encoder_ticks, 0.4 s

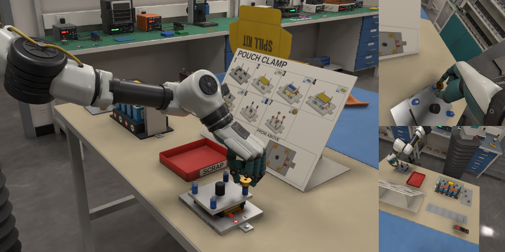R joints -4 64 57 33 -54 70, 275 -805 78, 0 0 -100, 12 -99 0, 11, tips 15 28 125, 15 64 126, 7 44 76, -10 40 68, -20 39 61. Torso joints 415. Base. Camera -400 -1070 514, 79 47 -40, 51 -86 -1
2007,2776,2699,2426,1433,2841,11,15,28,125,15,64,126,7,44,76,-10,40,68,-20,39,61,415,0,0,2048

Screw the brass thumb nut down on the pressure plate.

2008,2776,2699,2427,1432,2840,18,9,24,125,22,69,126,7,44,75,-10,40,68,-21,39,61,415,0,0,2048
